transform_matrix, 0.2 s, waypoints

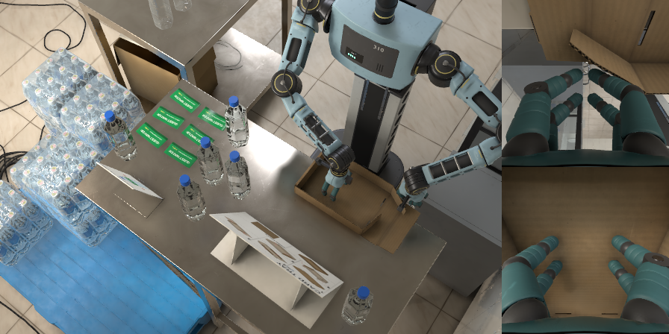R 400 96 17, 0 0 -100, -100 1 0, 64, tips 18 -40 131, 19 40 131, -19 40 131, -19 -40 131. L 295 335 48, -25 0 -97, -3 -100 1, 6, tips 19 11 131, 19 -11 131, -19 -11 131, -19 11 131. Base. Camera 1236 439 1840, -35 -31 -88, -59 81 -5
right matrix: -0.014 -1.000 0.004 0.400 -1.000 0.014 0.001 0.096 -0.001 -0.004 -1.000 0.017; gripper: 0.064; thumb: 0.018 -0.040 0.131; index: 0.019 0.040 0.131; middle: -0.019 0.040 0.131; ring: -0.019 -0.040 0.131
left matrix: 0.967 -0.029 -0.252 0.295 -0.030 -1.000 0.002 0.335 -0.252 0.005 -0.968 0.048; gripper: 0.006; thumb: 0.019 0.011 0.131; index: 0.019 -0.011 0.131; middle: -0.019 -0.011 0.131; ring: -0.019 0.011 0.131
base: 0.000 0.000 0.000

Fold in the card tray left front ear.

right matrix: -0.016 -1.000 0.000 0.400 -1.000 0.016 -0.003 0.096 0.003 0.000 -1.000 0.007; index: 0.019 0.041 0.132; middle: -0.019 0.039 0.132; ring: -0.019 -0.041 0.131
left matrix: 0.968 -0.029 -0.249 0.352 -0.029 -1.000 0.005 0.303 -0.249 0.002 -0.969 0.047; index: 0.019 -0.012 0.131; ring: -0.019 0.011 0.132
